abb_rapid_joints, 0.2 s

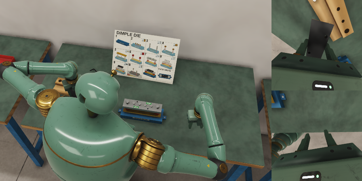R joints 41 57 -30 115 126 -143 -115, 406 -342 171, 0 0 -100, 51 -86 0, 49. L joints 95 85 -108 135 104 -93 -47, 300 351 133, 0 1 -100, 81 -59 0, 56. Torso joints 390. Base. Camera -340 -391 1352, 54 29 -79, 48 -88 0
T_ROB_R: MoveAbsJ [41.0,57.2,-29.7,115.2,126.2,-142.9,-114.6], vmax, fine, tool0;
T_ROB_R: g_MoveTo 49.2;
T_ROB_L: MoveAbsJ [94.6,85.1,-107.9,135.3,104.4,-92.9,-46.7], vmax, fine, tool0;
T_ROB_L: g_MoveTo 55.9;
Set_torso [389.8];
Set_base [0.0,0.0,0.0];

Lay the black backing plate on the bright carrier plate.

T_ROB_R: MoveAbsJ [40.6,57.1,-29.4,115.1,126.0,-142.7,-114.9], vmax, fine, tool0;
T_ROB_L: MoveAbsJ [99.1,73.8,-109.7,131.8,107.9,-92.7,-32.2], vmax, fine, tool0;
T_ROB_L: g_MoveTo 45.9;
Set_base [0.0,-0.2,0.0];
